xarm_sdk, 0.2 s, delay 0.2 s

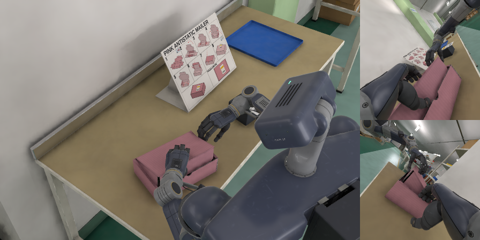R 549 -172 73, 4 50 -87, -5 87 50, 59, tips 15 10 124, 21 85 125, 4 84 125, -12 84 122, -27 86 109. L 474 4 117, 42 -39 -82, -60 56 -57, 60, tips 17 -9 124, 21 -84 125, 4 -83 125, -12 -84 122, -27 -86 110. Base. Camera -304 534 1241, 60 -40 -69, -54 -84 1
right.set_servo_cartesian([549.1, -171.6, 73.3, 150.1, 3.6, -178.5])
right.set_gripper_position(525)
right.move_thumb(14.6, 10.4, 124.3)
right.move_index(21.0, 85.4, 125.1)
right.move_middle(3.9, 84.0, 125.0)
right.move_ring(-12.0, 83.7, 121.8)
right.move_little(-27.4, 86.3, 109.4)
left.set_servo_cartesian([473.6, 3.9, 116.5, -144.9, 0.3, -133.1])
left.set_gripper_position(529)
left.move_thumb(16.6, -9.0, 124.4)
left.move_index(20.8, -84.3, 125.1)
left.move_middle(4.0, -83.0, 125.0)
left.move_ring(-12.4, -84.0, 121.5)
left.move_little(-27.3, -85.9, 109.5)
base.move(0.0, 0.0, 0.0)

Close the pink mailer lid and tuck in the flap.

right.set_servo_cartesian([548.0, -170.7, 63.6, 151.8, 3.0, -178.2])
right.set_gripper_position(388)
right.move_thumb(15.4, 10.6, 124.3)
right.move_index(21.2, 75.0, 125.2)
right.move_middle(4.7, 80.5, 125.9)
right.move_ring(-12.0, 83.8, 121.8)
right.move_little(-27.3, 86.3, 109.4)
left.set_servo_cartesian([467.6, 3.6, 115.2, -148.5, 0.5, -132.5])
left.set_gripper_position(500)
left.move_thumb(12.6, -11.9, 124.4)
left.move_index(21.7, -82.3, 126.1)
left.move_middle(4.0, -83.4, 124.7)
left.move_ring(-12.4, -84.4, 121.5)
left.move_little(-27.4, -85.4, 109.5)
base.move(0.0, 0.1, 0.0)
